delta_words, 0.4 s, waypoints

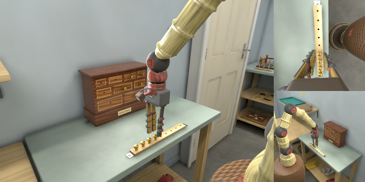R 75 403 628, 0 100 -1, 64 -1 -77, 29. Base. Camera 462, 0 35 94, 100 0 0

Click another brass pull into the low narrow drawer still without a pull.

R down 19 tipaway 0 close 22
